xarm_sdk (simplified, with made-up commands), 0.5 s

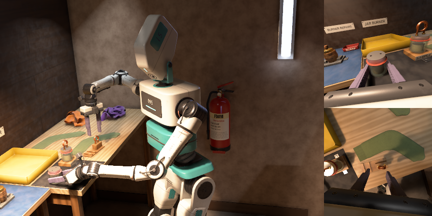R 320 -405 115, 1 0 -100, -97 -25 -1, 60. L 625 -174 22, 55 -78 -31, -82 -57 0, 60. Base. Camera 954 1556 921, -46 -83 -32, -86 50 -6
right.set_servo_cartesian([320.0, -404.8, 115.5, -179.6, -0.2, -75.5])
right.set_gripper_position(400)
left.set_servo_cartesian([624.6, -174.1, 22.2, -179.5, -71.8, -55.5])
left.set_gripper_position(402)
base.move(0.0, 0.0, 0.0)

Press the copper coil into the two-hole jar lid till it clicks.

right.set_servo_cartesian([307.7, -422.7, 114.2, -179.9, 0.1, -72.5])
left.set_servo_cartesian([624.6, -174.1, 22.4, -179.4, -71.8, -55.5])
left.set_gripper_position(372)
